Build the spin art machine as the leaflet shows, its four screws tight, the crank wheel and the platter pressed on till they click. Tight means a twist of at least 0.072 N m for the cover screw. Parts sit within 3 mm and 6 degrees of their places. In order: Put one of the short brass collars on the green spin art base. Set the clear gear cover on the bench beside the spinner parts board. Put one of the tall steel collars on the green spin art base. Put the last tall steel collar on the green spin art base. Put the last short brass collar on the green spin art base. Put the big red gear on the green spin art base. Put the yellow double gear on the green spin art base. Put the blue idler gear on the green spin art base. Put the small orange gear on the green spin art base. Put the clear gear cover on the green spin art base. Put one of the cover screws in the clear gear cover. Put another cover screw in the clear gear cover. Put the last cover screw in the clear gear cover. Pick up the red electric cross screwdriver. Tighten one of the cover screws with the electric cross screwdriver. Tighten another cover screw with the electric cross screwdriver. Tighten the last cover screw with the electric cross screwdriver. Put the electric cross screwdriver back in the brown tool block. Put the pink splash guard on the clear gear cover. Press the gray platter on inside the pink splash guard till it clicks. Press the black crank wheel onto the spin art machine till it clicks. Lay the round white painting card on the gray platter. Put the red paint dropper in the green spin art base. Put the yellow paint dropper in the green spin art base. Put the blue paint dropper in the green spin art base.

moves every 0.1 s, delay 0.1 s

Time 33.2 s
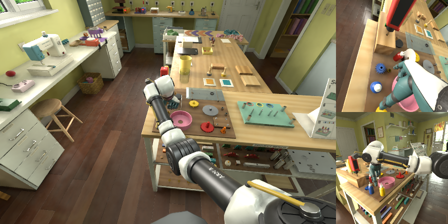C543 R500640398480597484553525581072t515488623i515606624m506544574r490540566l478539559e514605308 E477542

R504508511510488492500i500488501
R504507512510488492500t500511500i500489496
R504507512510488493500i500490490
R504506512510488493500i501487483
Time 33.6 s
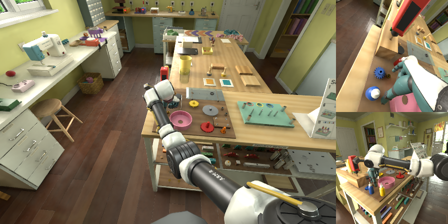C543 R502643403491599493541510591052t515500626i515591625m506544574r490540566l478539559e514607306 E477542

R504506510509489493500t500501497i501489487
R503505508508491495500t500506492i501490492
R501502504505495497500t500511484i501491498
R500500500t500510484i501495499
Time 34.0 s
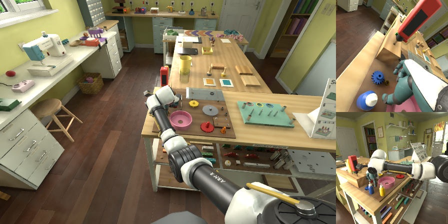C543 R504647409501600505526495596038t516506622i516575608m506544574r490540566l478539559e516610305 E477542

Rt501509489i501497500
Rt501509496i500499500
Rt500503500i500497500
Rt500505499i501492497m500500498r500501498l501500499
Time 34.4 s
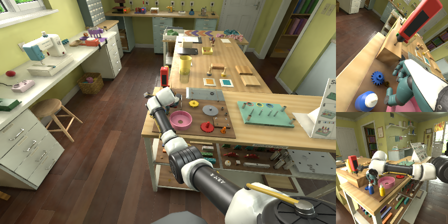C543 R504647409502600507525493597021t516520606i517569607m506544574r490540566l478539559e516610304 E477542

Rt500502500i500500501m501500500r500501500l501500500
Rt501502499i500499500m500500501
Rt501502500i499504501m500500501r500500501
R500502498
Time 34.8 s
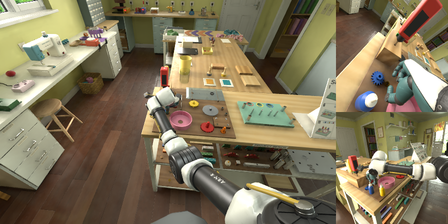C543 R504647409502600507525493597016t517524606i517566607m507544574r490541566l479539559e516611304 E477542

R500510497
R501515496
R500513497
R500509498
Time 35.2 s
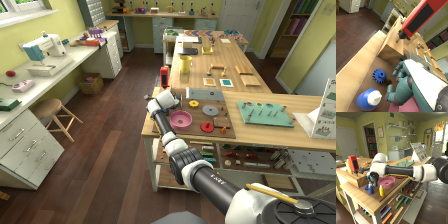C543 R504651408502600507525493597015t517526606i517569607m506544574r490540566l479539559e517612303 E477542

R499507499
R499504499
hold
Rt500499501
